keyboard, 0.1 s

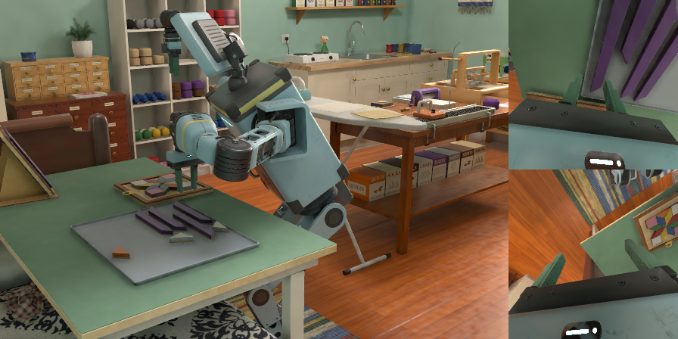R -328 259 2296, 0 100 0, 29 0 -96, 110. L -220 552 1687, 0 100 0, -80 0 -60, 40. Base. Camera 1455, 0 28 96, 100 1 0

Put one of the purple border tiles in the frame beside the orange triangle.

L> d7 f1 s26
